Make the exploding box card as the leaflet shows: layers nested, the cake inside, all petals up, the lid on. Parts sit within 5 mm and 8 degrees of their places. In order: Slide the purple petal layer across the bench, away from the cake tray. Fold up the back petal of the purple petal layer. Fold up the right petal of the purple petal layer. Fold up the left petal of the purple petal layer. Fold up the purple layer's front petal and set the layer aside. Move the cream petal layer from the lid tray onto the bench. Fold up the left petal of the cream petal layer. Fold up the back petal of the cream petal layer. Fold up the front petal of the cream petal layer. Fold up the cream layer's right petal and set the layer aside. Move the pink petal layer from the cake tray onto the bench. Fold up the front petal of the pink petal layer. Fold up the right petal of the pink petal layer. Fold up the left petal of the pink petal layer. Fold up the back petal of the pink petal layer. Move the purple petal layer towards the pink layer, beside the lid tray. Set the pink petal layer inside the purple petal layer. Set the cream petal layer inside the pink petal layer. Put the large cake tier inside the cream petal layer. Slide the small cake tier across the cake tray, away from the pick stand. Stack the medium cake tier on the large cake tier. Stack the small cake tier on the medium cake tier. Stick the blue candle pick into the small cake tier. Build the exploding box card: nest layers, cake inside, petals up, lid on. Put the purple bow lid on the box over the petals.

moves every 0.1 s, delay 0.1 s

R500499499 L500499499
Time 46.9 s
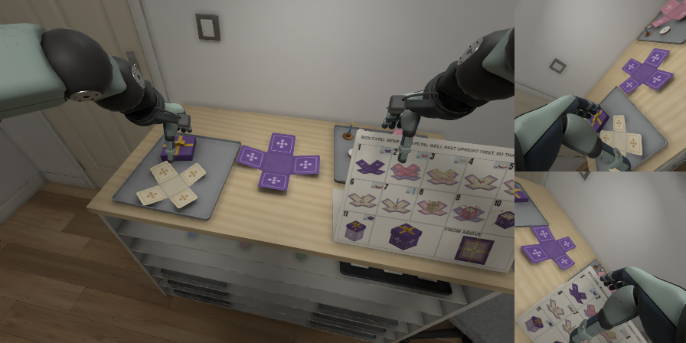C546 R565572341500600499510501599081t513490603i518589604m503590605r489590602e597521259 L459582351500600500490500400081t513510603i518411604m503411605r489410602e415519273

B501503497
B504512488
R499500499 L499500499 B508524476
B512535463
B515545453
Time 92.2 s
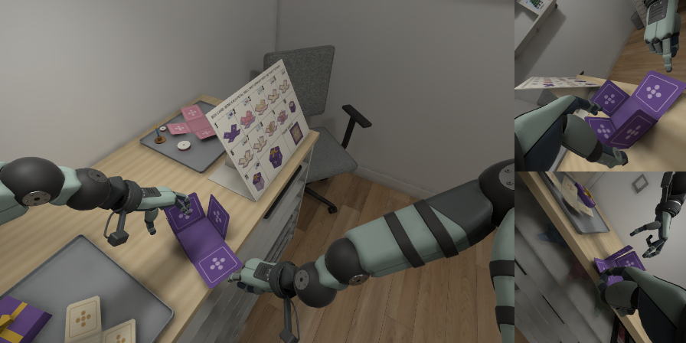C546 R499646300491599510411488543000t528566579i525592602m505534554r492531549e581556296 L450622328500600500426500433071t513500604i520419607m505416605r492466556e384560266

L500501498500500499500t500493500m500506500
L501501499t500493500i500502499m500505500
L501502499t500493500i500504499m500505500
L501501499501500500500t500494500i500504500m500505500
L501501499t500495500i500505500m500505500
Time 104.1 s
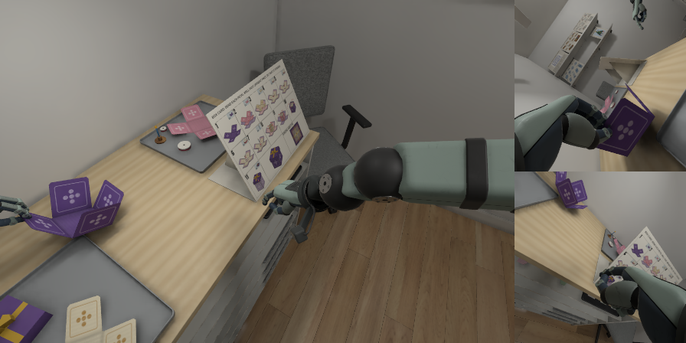C546 R517615328500600499437500577000t528566579i525592602m505534554r492531549e589533281 L367616325525587543443549434000t512467604i519457604m504459605r492464547e378581241

L473499500501498500500
L477502501501497499500e503486532
L484504501e501493510
L491501499e499496493
L493498497e499495491
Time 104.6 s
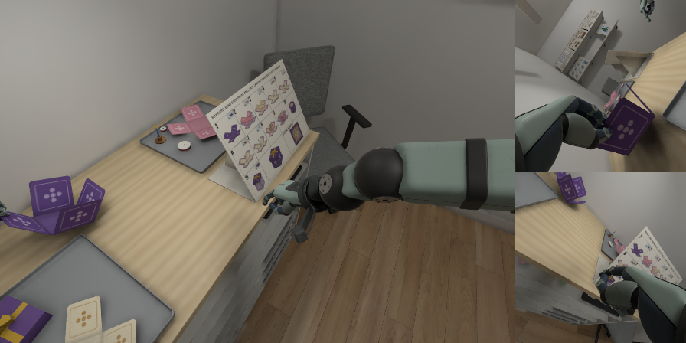C546 R517615327500600499437500577000t528566579i525592602m505534554r492531549e589533281 L355617326525585546446551434000t512467604i519457604m504459605r492464547e378575249

L494498497
L494500499
L493502501
L493502500501500500500
hold
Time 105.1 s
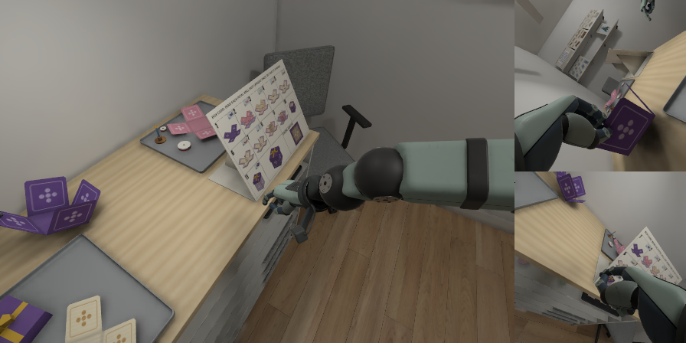C546 R517615328500600499437500577000t528566579i525592602m505534554r492531549e589533281 L351617326525585546446551434000t512467604i519457604m504459605r492464547e378574249

hold
L501499498500499500500i499504499m500506497
L501499498
hold
hold
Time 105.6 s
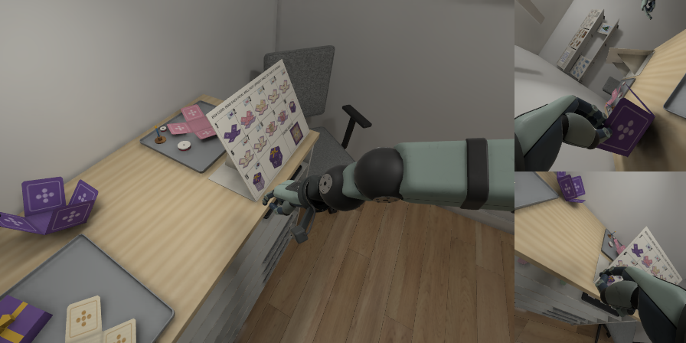C546 R517615328500600499437500577000t528566579i525592602m505534554r492531549e589533281 L350617326525585547446552434000t512467604i519457604m505459605r492464547e378574250

hold
hold
L503499498
hold
hold
hold
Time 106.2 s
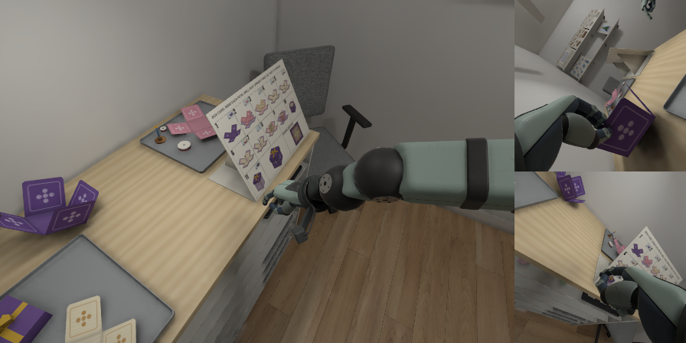C546 R517615328500600499437500577000t528566579i525592602m505534554r492531549e589533281 L351617326525585546446552434000t512467604i519457604m505459605r492464547e378574250

L502505499498499501500
L502512500497497502500
L502519502495496503500
L504522503494496504500
L506521503492497504500
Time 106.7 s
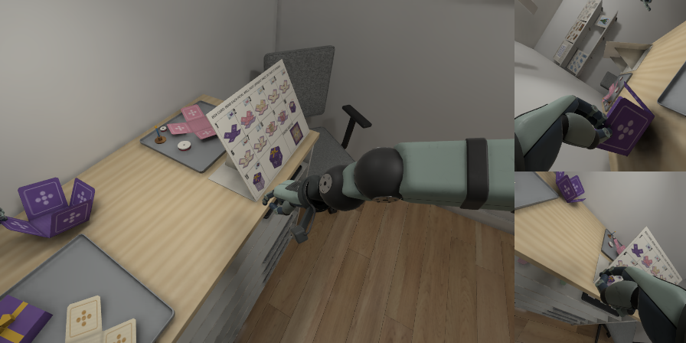C546 R517615328500600499437500577000t528566579i525592602m505534554r492531549e589533281 L351626327518589541448544427000t512467604i519457604m505459605r492464547e380577258

L507516503493499503500
L505509502494500503500
L504505501496500503500
L503502500
hold
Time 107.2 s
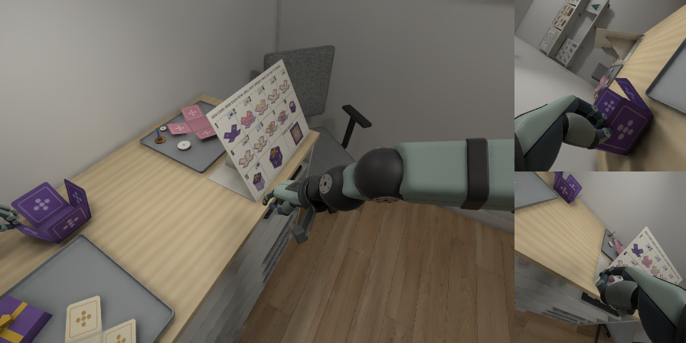C546 R517615327500600499437500577000t528566579i525592602m505534554r492531549e589533281 L352630329515593534447536424000t512467604i519457604m505459605r492464547e381578263

hold
hold
hold
Lt501494498i499503499m500504497
Lt500498499i500501499m500501499
Lt500501500i500499500m500499500
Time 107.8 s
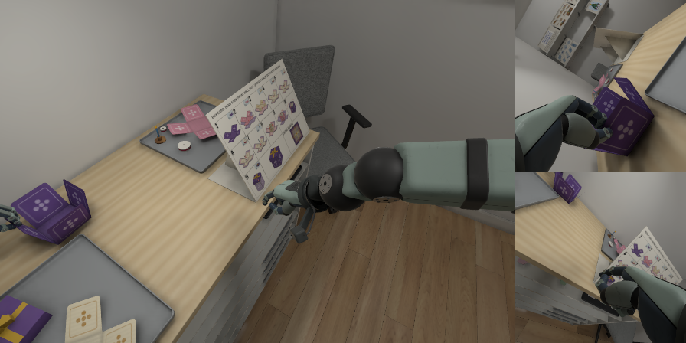C546 R517615327500600499437500577000t528566579i525592602m505534554r492531549e589533281 L352630329515593534447536424000t512468604i519457605m505459605r492464547e381578263

hold
Lt500501500i500499500m500499500
Li500499500m500499500
Lt500503500i500497500m500497500
L502497498t500507500i500492500m500492500r500501502
L501493497t500510501i500489501m500486500r500502505
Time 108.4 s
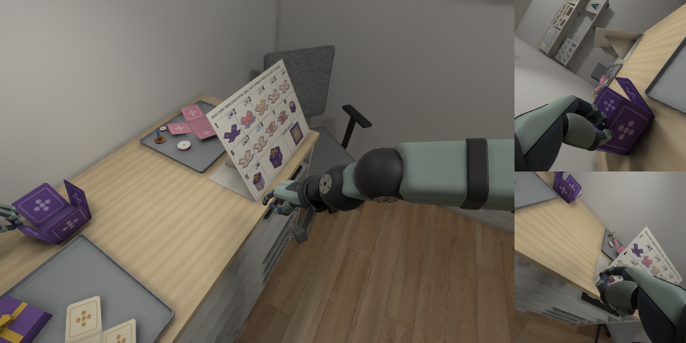C546 R517615327500600499437500577000t528566579i525592602m505534554r492531549e589533281 L352630329515593534447536424006t512472604i519453604m505455605r492464547e381578263

L501489496t500510501i501489501m500487500r500502506
L503490495500501501500t500506500r500501505
L506495494499501501500t500502500r500500504
L507498494499502501500r500500503
L509500495e500503502
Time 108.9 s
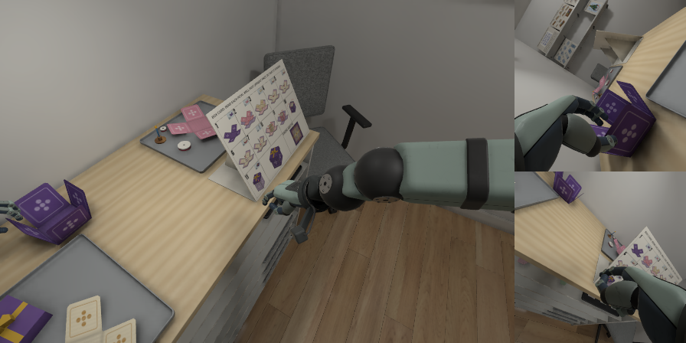C546 R517615328500600499437500577000t528566579i525592602m505534554r492531549e589533281 L353627327514593533445535424026t512480604i520442605m505442605r492466554e380576261

L508499494499502500500e499503495
L507498492e498503492
L506496493500502501500e498502494
L506496493e499501497
L506497495499502501500
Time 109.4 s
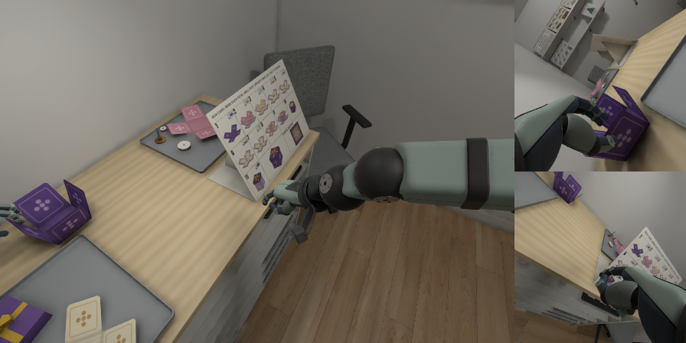C546 R517615327500600499437500577000t528566579i525592602m505534554r492531549e589533281 L355626324514594531442533425026t512480605i520442605m505442605r492466555e380577258

L505498497499501500500
hold
hold
hold
L502493498
L501487499
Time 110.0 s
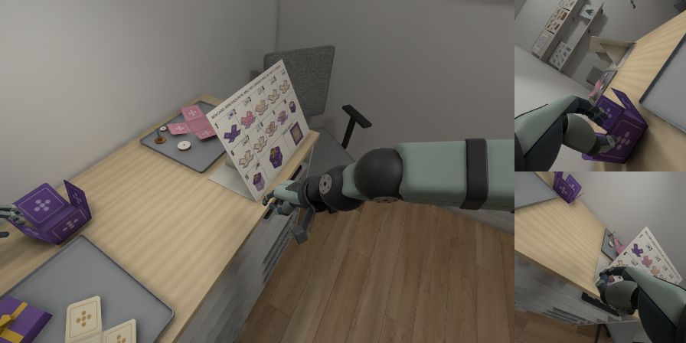C546 R517615327500600499437500577000t528566579i525592602m505534554r492531549e589533281 L356626324515594530442533426026t512480605i520442605m505442605r492466555e380577258

L499479499
L502475497498501499500e495475472
L512477490495505498500e497470472
L522484484494508498500e500476479
L526493481495509501500e501486481
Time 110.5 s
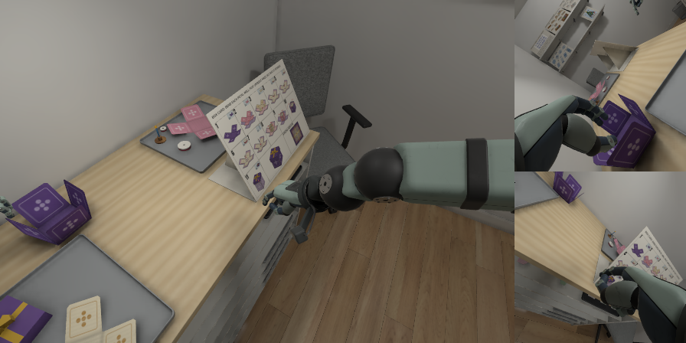C546 R517615328500600499437500577000t528566579i525592602m505534554r492531549e589533282 L360615321518596524438529427026t512480605i520442605m505442605r492466555e378565247

L528501478496510503500e500491476
L531507474496510505500
L537510469495511506500
L543512465495513506500
L545516464495514507500
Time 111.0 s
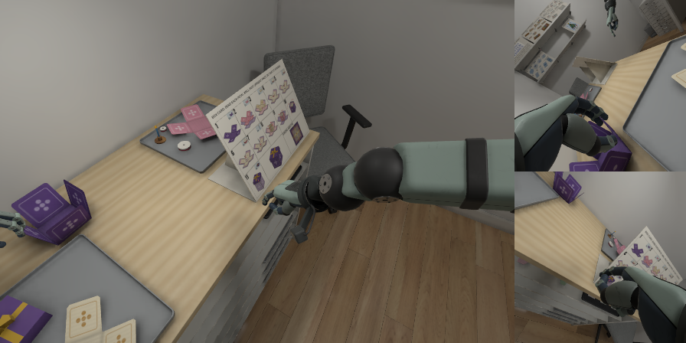C546 R517615327500600499437500577000t528566579i525592602m505534554r492531549e589533281 L375619309514598513425519437026t512480605i520442605m505442605r492466555e379562231

L545519466497513507500
L545522467498512507500
L544523467498511507500
L543523467498511507500
L539520470499510506500
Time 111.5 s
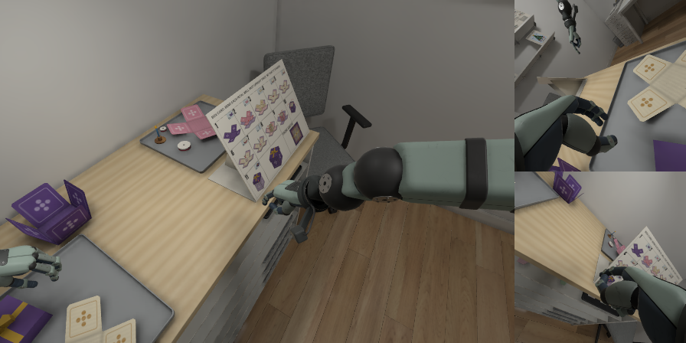C546 R517615328500600499437500577000t528566579i525592602m505534554r492531549e589533282 L397630293503600506411506454026t512480605i520442605m505442605r492466555e382561217

L531516476499508505500
L521510484499505503500
L511505492
L504501497500501500500
hold
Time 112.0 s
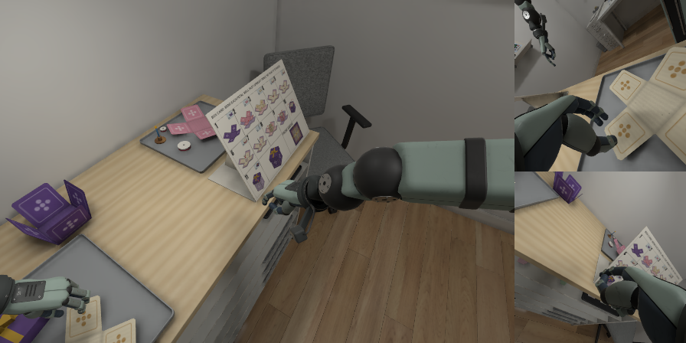C546 R516615328500600499437500577000t528566579i525592602m505534554r492531549e588533282 L408636284498600504407499463026t512480605i520442605m505442605r492466555e383561214

hold
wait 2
L500499499
L499500500
L500500500
hold
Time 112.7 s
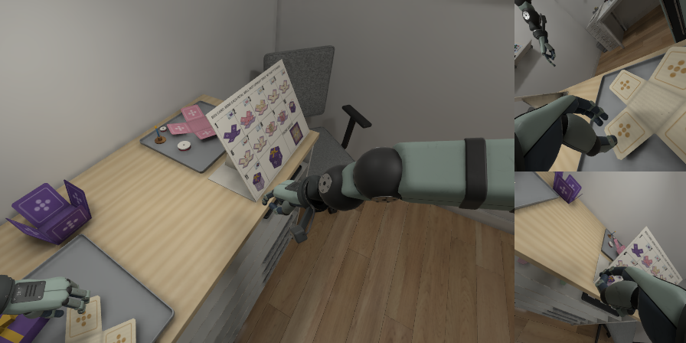C546 R516615328500600499437500577000t528566579i525592602m505534554r492531549e588533282 L408636284498600504407500463026t512480605i520442605m505442605r492466555e383561214

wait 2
Lt500501500i500497500m500499500
Lt500508501i500489502m500494501r500501505
Lt500519501i499482501m499484502r499500522
Lt501525499i498475499m499477501r498478543
Lt501523498i497481498m498476499r497447541
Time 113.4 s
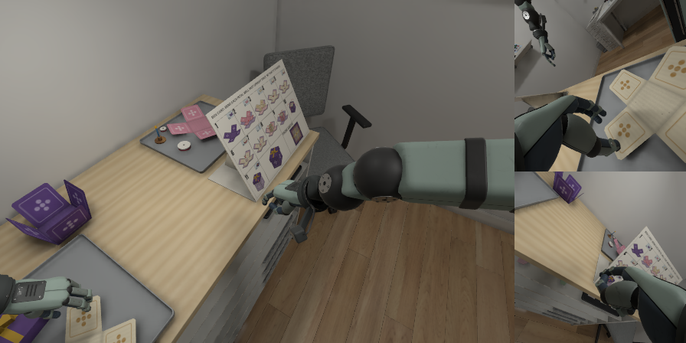C546 R516615328500600499437500577000t528566579i525592602m505534554r492531549e588533282 L408636284498600505407500463057t512496606i520424607m505428607r491466578e383561215

Li498488497m499483498r499444525
Li499494498r500467506
Li500498499r500486498
Lt500498501i500499500m500502500r500497499
L501503499r500498499
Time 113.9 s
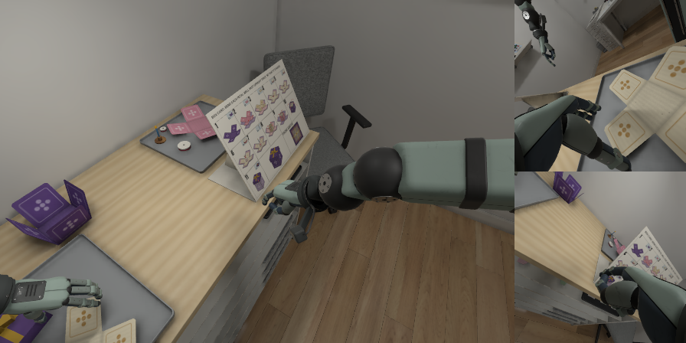C546 R516615328500600499437500577000t528566579i525592602m505534554r492531549e588533282 L408636284498600505407500463081t513510603i518414605m504411605r490413603e383561215

L500509500
L500515500
L500520500500501500500
L501520500
L501517499
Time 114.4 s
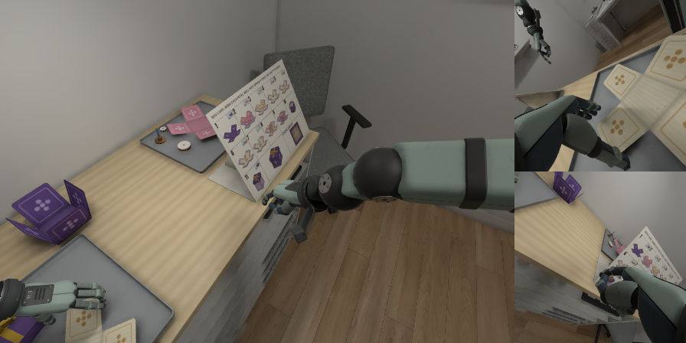C546 R516615328500600499437500577000t528566579i525592602m505534554r492531549e588533282 L408644285498600504407500464081t513507604i518413605m504413605r490413602e382563218

L501513499
L501508499
L501504499
hold
hold
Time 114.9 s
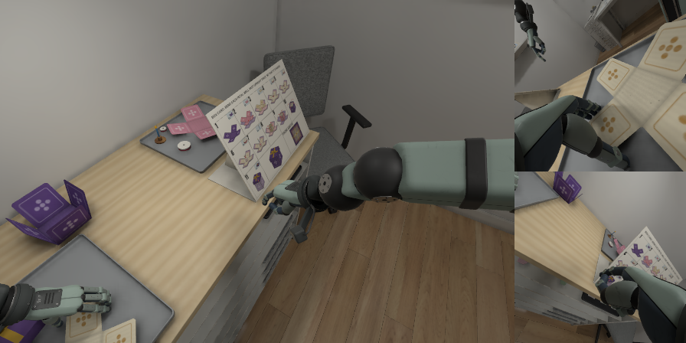C546 R516615328500600499437500577000t528566579i525592602m505534554r492531549e588533282 L408648285498600505407500464081t513507604i518413605m504413605r490413602e381564219

Lt500499500m500499500
Li501498499m500505500r499505501
Lt501492502i501505502m499505501
Lt501490502m499505501r499505501
Lm499505500r499505501
L500499499t501495500i500505501m499506500r500505501
Li500505501r500505501
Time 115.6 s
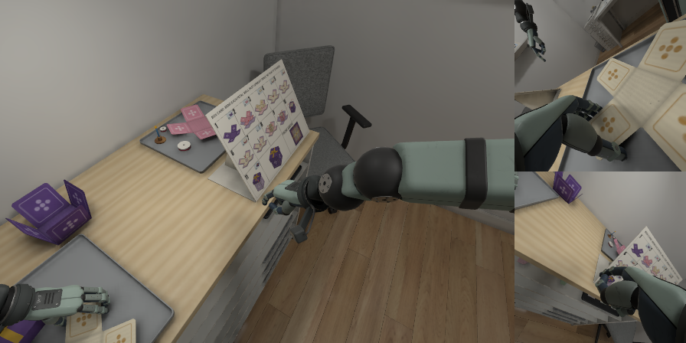C546 R516615328500600499437500577000t528566579i525592602m505534554r492531549e588533282 L408648285498600505407500464065t514498606i518419607m502421606r488421604e381564219

Li500505501r500505500
Lt501496500i500505501r500505500
Lt501493500i500505501r500505500
Lt501492500r501505500
Lr501505500
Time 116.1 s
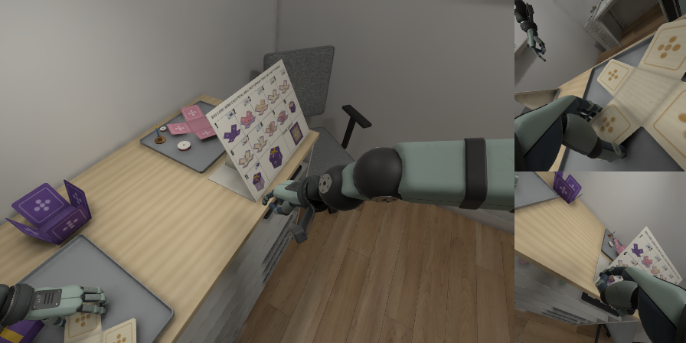C546 R516615328500600499437500577000t528566579i525592602m505534554r492531549e588533282 L408648285498600505407500464063t516497605i519421607m502422606r489426604e381564219

Li500505501r501505500
hold
L501499499
L501494499
L501487499
